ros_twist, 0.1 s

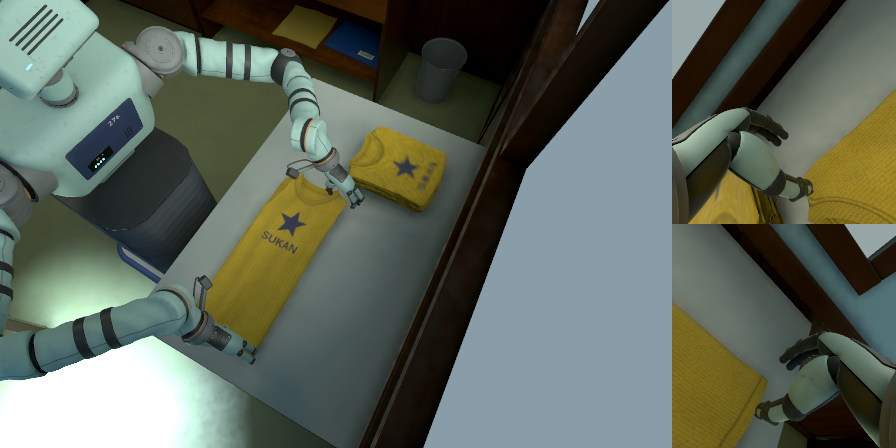R 634 -213 69, -1 0 -100, 100 -1 -1, 56, tips 13 5 104, 18 74 105, 3 74 105. L 643 213 72, 0 0 -100, -100 0 0, 56, tips 13 -5 104, 18 -74 105, 3 -74 105. Base. Camera 863 -198 912, -21 37 -91, 86 51 1

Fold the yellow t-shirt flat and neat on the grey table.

right_twist: {linear: {x: 0.000, y: 0.000, z: 0.000}, angular: {x: 0.00, y: 0.00, z: 0.00}}
right_gripper: {position: 0.056}
right_thumb: {thumb_x: 0.000, thumb_y: 0.000, thumb_z: 0.000}
right_index: {index_x: 0.000, index_y: 0.000, index_z: 0.000}
right_middle: {middle_x: 0.000, middle_y: 0.000, middle_z: 0.000}
left_twist: {linear: {x: 0.000, y: 0.000, z: 0.000}, angular: {x: 0.00, y: 0.00, z: 0.00}}
left_gripper: {position: 0.056}
left_thumb: {thumb_x: 0.000, thumb_y: 0.000, thumb_z: 0.000}
left_index: {index_x: 0.000, index_y: 0.000, index_z: 0.000}
left_middle: {middle_x: 0.000, middle_y: 0.000, middle_z: 0.000}
cmd_vel: {linear: {x: -0.045, y: 0.208}, angular: {z: -0.34}}
